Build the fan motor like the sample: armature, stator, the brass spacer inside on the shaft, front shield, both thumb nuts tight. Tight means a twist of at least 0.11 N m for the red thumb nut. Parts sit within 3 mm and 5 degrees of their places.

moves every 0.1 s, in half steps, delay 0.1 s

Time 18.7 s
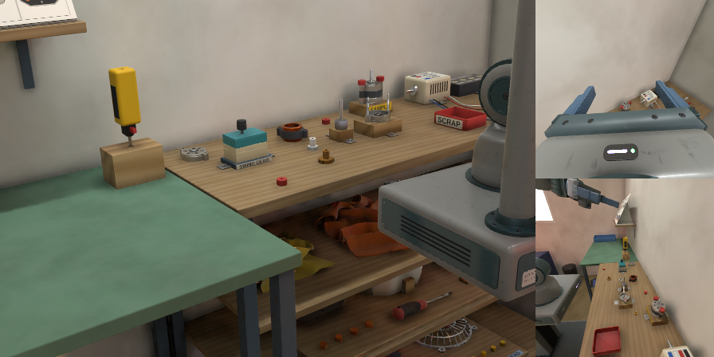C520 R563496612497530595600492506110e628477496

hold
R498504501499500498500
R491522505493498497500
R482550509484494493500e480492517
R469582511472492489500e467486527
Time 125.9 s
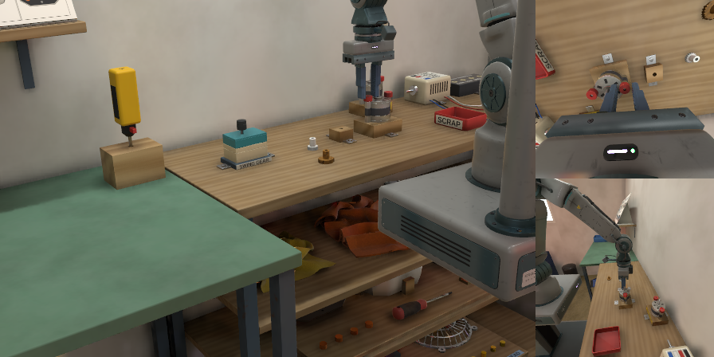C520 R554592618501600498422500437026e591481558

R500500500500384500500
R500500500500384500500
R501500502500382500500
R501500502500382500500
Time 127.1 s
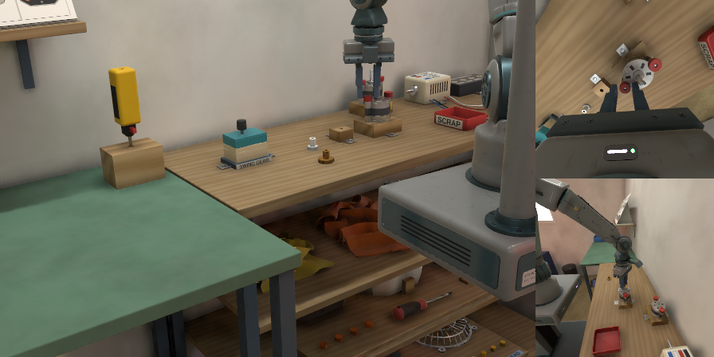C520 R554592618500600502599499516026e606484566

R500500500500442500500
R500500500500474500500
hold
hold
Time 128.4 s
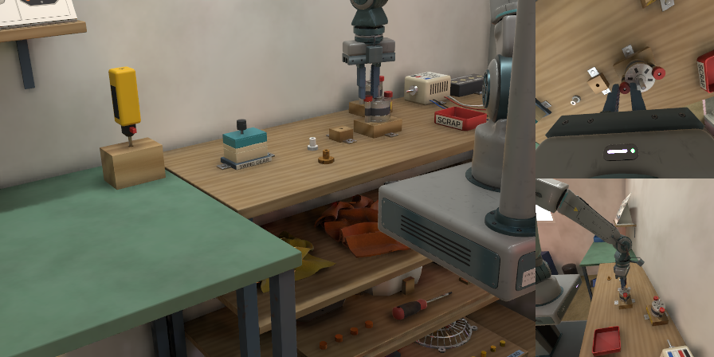C520 R554592618500600502600500504019e605483566

R500502500500612500500
R500502500500614500500
R500502500500614500500
R500502500499614498500
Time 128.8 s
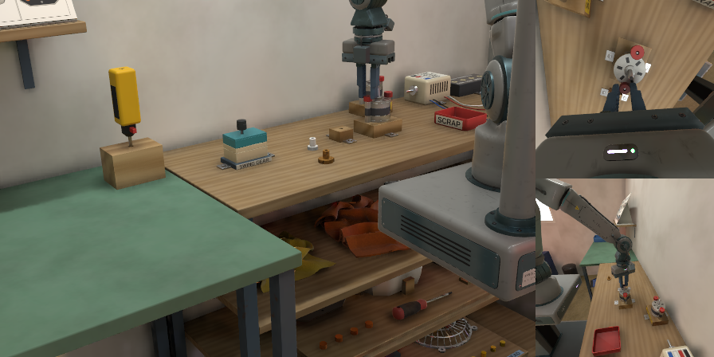C520 R554592618501600501569500427019e599482563

R499502498499614498500
R499502498499616498500
R499502498500616500500
R499502498500614500500
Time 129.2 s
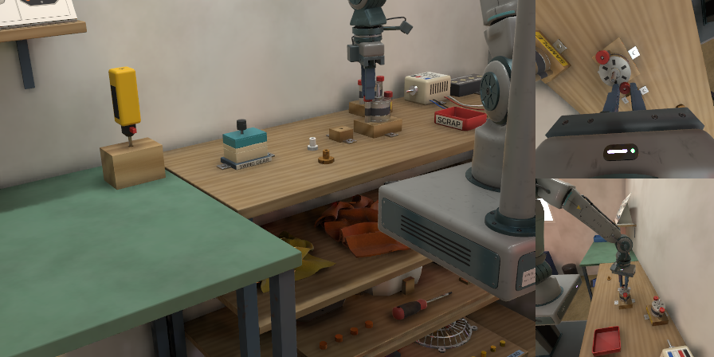C520 R554592618502600500489500401019e594481560

R499502498500614500500
R499502498499614498500
R500502500499614498500e489500497
R500502500500614500500
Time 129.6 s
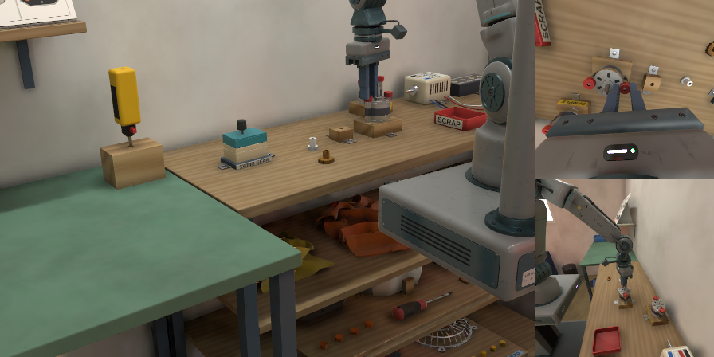C520 R554592618501600498418500443019e590481559

R500502500500614500500
R500502500500614500500
R498502501500614500500
R498502501500614500500
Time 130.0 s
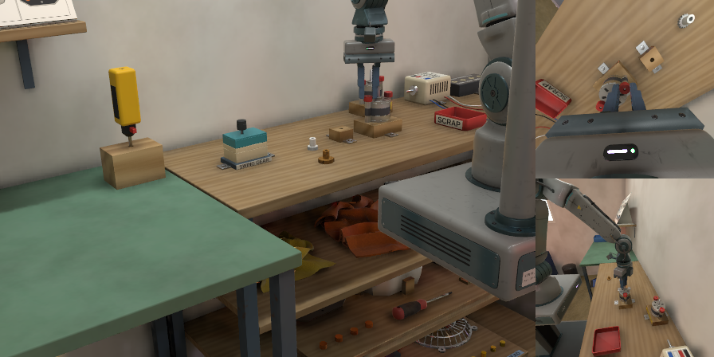C520 R554592618499600498403499525019e587481557

R498502501499614498500
R500502500499614498500
R500502500500614500500
R500502500500614500500
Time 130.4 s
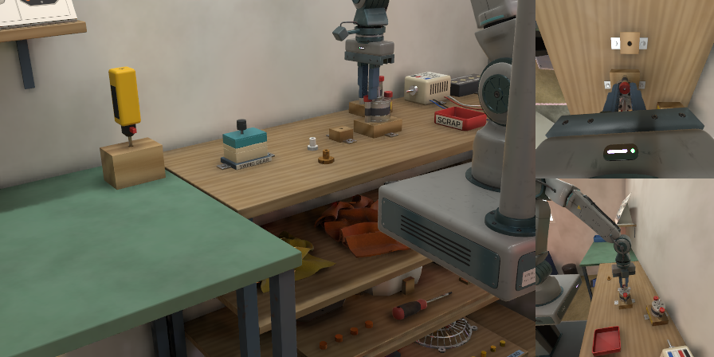C520 R554592618498600499455499590019e583480554

R500502500499614498500
R500502500499614498500
R500502500499614498500
R500502500500614500500
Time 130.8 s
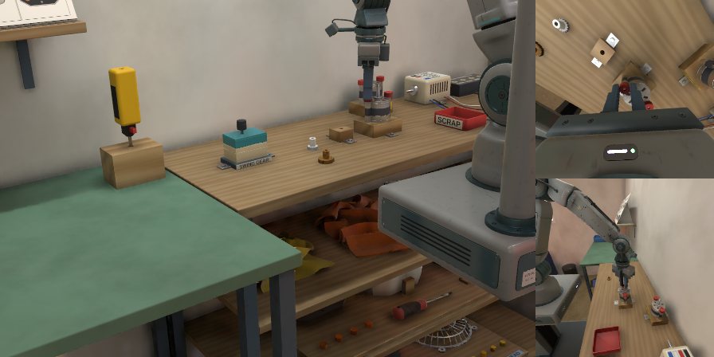C520 R554592618498600501539500592019e579481551

R500500500500614500500
R500502500499610498500
R500502500499590498500e459510482
R502502499499566498500e430518469
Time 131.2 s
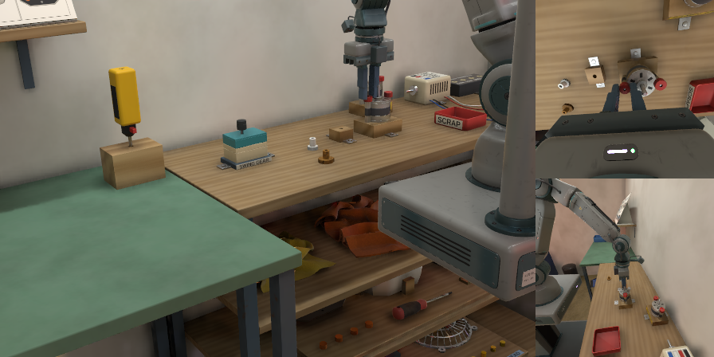C520 R554592618499600502592500539019e573482549

R500502500502546499500e421524466
R501500502502524499500
hold
hold
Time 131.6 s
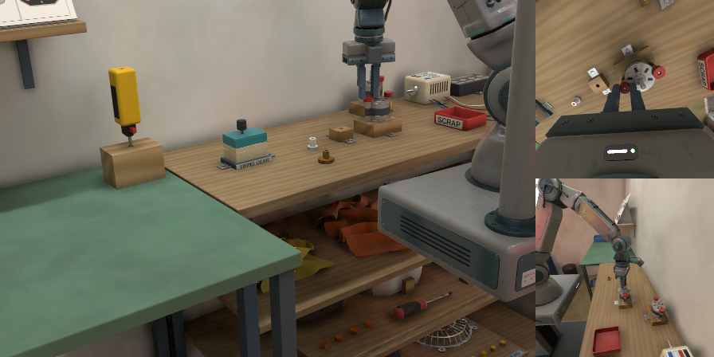C520 R554592618500600502598500519018e563485544

R500502500500514500500e465516488
R500502500500526500500e436530478
R500502500501530497500e425540475
R501502502501530497500e428542478
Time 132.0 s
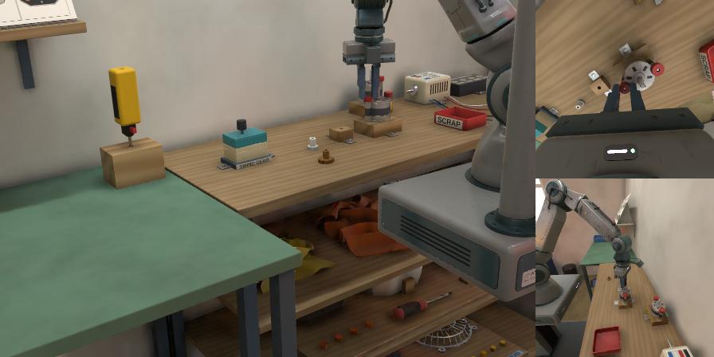C520 R554592618500600502600500505018e553490541

R501502502500520500500e452530487
hold
hold
R500502500500504500510
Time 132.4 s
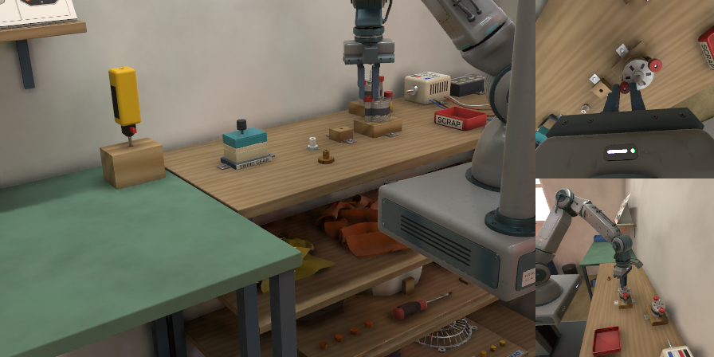C520 R554592618500600502600500497018e547493539

R500502500500502500506
R500498500
R500478500e498500489
R502456499e497498479
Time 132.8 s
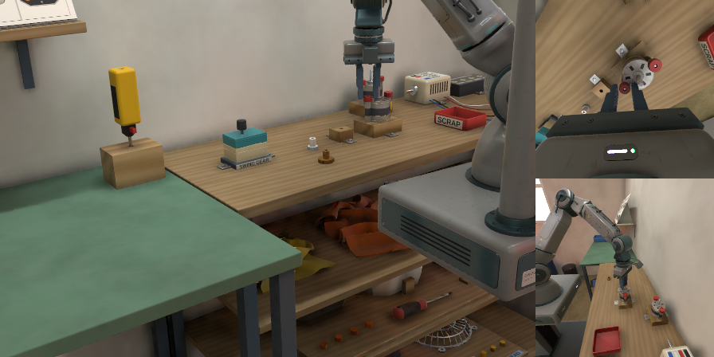C520 R554590618500600502600500497024e547493538

R503430493e497494467
R508414486500500500536e498492457
R521422462e492498440
R534438436e480508423
